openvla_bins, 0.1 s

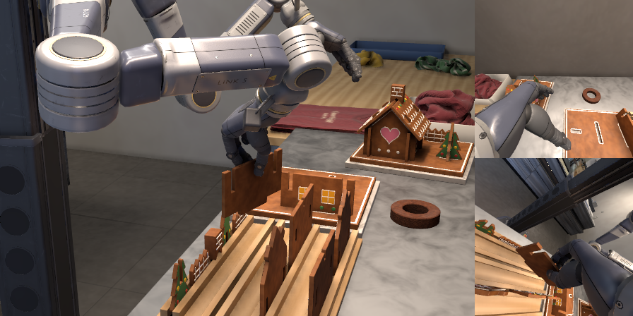R 28 16 1029, 21 78 59, -83 -18 53, 2, tips 17 40 123, 22 57 125, 4 56 123, -10 40 66, -21 39 59. L 219 -192 1469, 5 98 -19, -100 3 -8, 96, tips 15 12 123, 21 -106 124, 4 -106 125, -13 -107 122, -28 -104 102. Base. Camera 559, 0 -94 -33

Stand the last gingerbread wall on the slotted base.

135 123 142 128 142 133 0 128 128 128 128 128 128 128 128 128 128 128 128 128 128 128 128 128 128 128 128 128 255 128 128 128 128 128 128 128 128 128 128 128 128 128 128 128 128 128 128
